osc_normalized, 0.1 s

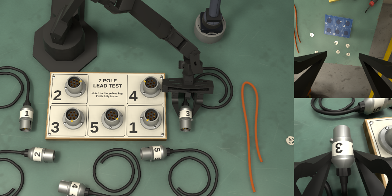R 300 -91 18, 61 -2 -79, -3 -100 0, 39. L 397 469 283, -2 -5 -100, -3 100 -5, 66. Camera 842 -258 1405, -39 3 -92, 1 100 3

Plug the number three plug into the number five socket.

[0.000, 0.000, 0.059, 0.016, -0.001, -0.015, -0.06, 0.000, 0.000, 0.000, 0.000, 0.000, 0.000, -1.00]
